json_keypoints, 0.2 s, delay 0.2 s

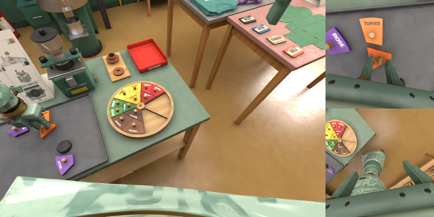R 361 -197 1285, 0 0 -100, 0 -100 0, 110. L 346 505 845, 1 -2 -100, 21 -98 2, 28. Base. Camera 122 5 1396, 53 4 -85, 8 -100 0
{"right": {"points": [361.8, -197.0, 1405.1, 361.3, -132.0, 1285.1, 361.6, -262.0, 1285.1]}, "left": {"points": [345.5, 507.0, 964.5, 351.5, 481.4, 845.0, 341.3, 528.2, 844.0]}, "base": [0.0, 0.0, 0.000]}

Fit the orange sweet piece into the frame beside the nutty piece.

{"right": {"points": [362.0, -197.2, 1405.0, 361.5, -132.2, 1285.0, 361.8, -262.2, 1285.0]}, "left": {"points": [344.7, 506.6, 950.6, 348.7, 494.8, 830.9, 344.4, 514.3, 830.5]}, "base": [-0.1, 0.0, 0.000]}
